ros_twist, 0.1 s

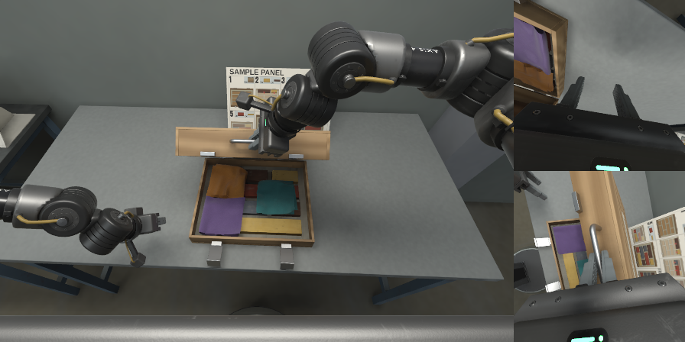R 518 6 346, 33 43 -84, 94 -4 35, 10. L 414 309 113, 48 -2 -88, -13 99 -9, 53. Base. Head 0 54. Camera 123 -1 779, 58 0 -81, 0 -100 0

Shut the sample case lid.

right_twist: {linear: {x: -0.095, y: 0.005, z: -0.070}, angular: {x: 0.00, y: 0.00, z: 0.00}}
right_gripper: {position: 0.008}
left_twist: {linear: {x: 0.000, y: 0.000, z: 0.000}, angular: {x: 0.00, y: 0.00, z: 0.00}}
left_gripper: {position: 0.053}
cmd_vel: {linear: {x: 0.000, y: 0.000}, angular: {z: 0.00}}
head: {pan: 0.00, tilt: 0.00}
